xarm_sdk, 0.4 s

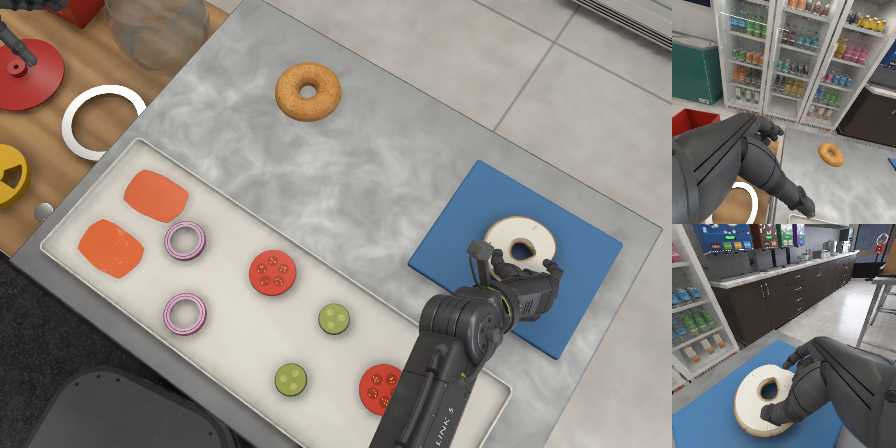R 585 -559 943, 68 22 -70, 24 -97 -7, 36, tips 13 6 105, 13 73 105, 5 36 62, -8 34 56, -18 33 50. L 553 91 1118, 13 -77 -63, -96 -24 10, 81, tips 13 10 103, 18 -89 104, 3 -89 105, -11 -90 102, -24 -88 86. Base. Camera 254 -452 1765, 31 16 -94, 42 -91 -1
right.set_servo_cartesian([584.8, -558.7, 942.8, -174.2, -45.1, 10.1])
right.set_gripper_position(375)
right.move_thumb(12.8, 6.2, 104.5)
right.move_index(12.8, 72.6, 105.2)
right.move_middle(5.3, 36.2, 62.2)
right.move_ring(-8.1, 34.1, 55.9)
right.move_little(-18.1, 33.1, 49.7)
left.set_servo_cartesian([552.9, 91.3, 1117.9, 170.8, -50.5, -68.7])
left.set_gripper_position(850)
left.move_thumb(12.6, 10.3, 103.3)
left.move_index(17.8, -89.0, 104.3)
left.move_middle(3.3, -89.5, 105.3)
left.move_ring(-10.6, -90.1, 102.1)
left.move_little(-23.6, -87.9, 85.8)
base.move(0.0, 0.0, 0.0)

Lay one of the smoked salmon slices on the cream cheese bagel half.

right.set_servo_cartesian([551.5, -445.6, 953.1, -176.3, -43.5, 27.8])
right.set_gripper_position(373)
right.move_thumb(12.8, 6.9, 104.5)
right.move_index(12.8, 72.2, 105.2)
right.move_middle(5.3, 36.9, 62.7)
right.move_ring(-8.0, 34.3, 55.9)
right.move_little(-17.9, 33.1, 49.7)
left.set_servo_cartesian([553.1, 91.7, 1117.7, 170.9, -50.6, -68.8])
base.move(0.0, -0.1, 0.0)
